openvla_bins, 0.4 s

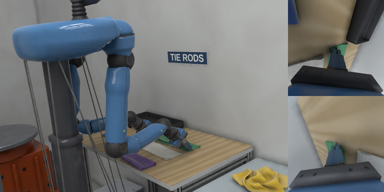R 234 268 1760, 62 55 56, -49 83 -26, 3. L 63 240 1960, 62 54 56, 49 -83 26, 3. Base. Camera 1544, -9 -97 -22

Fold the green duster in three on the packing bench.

126 129 126 128 128 128 0 127 128 126 128 128 128 0 128 128 128
